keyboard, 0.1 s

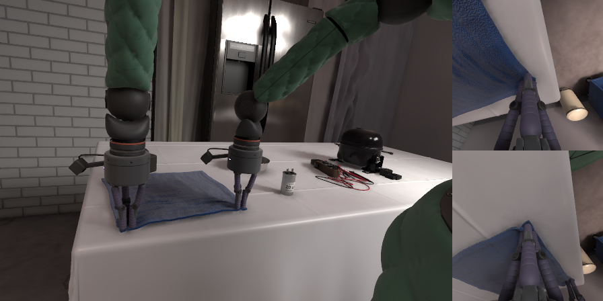R 59 280 637, -1 100 0, 49 0 -87, 6. L -176 280 500, 0 100 0, 49 0 -87, 7. Camera 295, 2 22 97, 100 -9 0

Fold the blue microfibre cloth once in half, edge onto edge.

R> w1 x1 L> w1 x2
